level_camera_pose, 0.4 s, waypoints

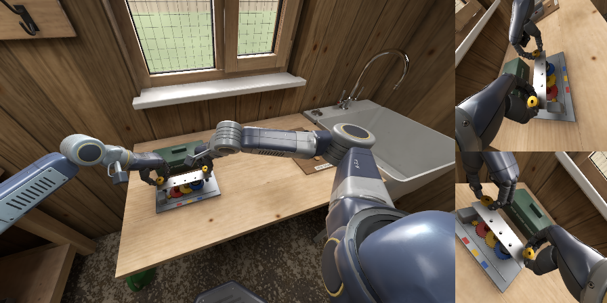R -81 457 388, 0 100 0, -63 0 77, 17, tips 13 30 124, 24 63 126, 5 61 125, -10 41 57, -21 41 52. L -239 457 334, 0 100 -1, -71 -1 -71, 18, tips 15 -31 124, 24 -64 125, 6 -65 125, -10 -42 57, -22 -42 51. Base. Head -18 43. Camera 544, 0 69 72, 100 0 0
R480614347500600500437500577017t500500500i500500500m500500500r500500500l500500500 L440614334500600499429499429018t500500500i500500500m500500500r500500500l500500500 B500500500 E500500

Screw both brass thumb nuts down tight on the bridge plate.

R480614347500600500507500600003t505521493i498488496m500492496r499501499l500501499 L441614333500600499400500499004t502482494i498509497m500510496l501501500
